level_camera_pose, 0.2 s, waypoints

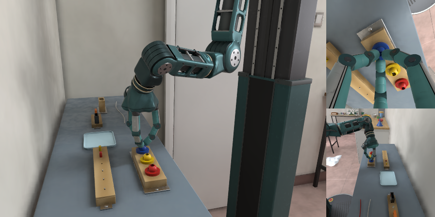R -57 290 675, 2 100 1, 73 -1 -69, 5, tips 0 -11 152, 10 6 153, -9 5 153. Camera 347, 0 28 96, 100 -1 0
R486573419502600501573499431005t500500500i500500500m500500500

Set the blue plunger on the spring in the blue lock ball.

R486573419502600501573499431000t500504498i493495496m506499498
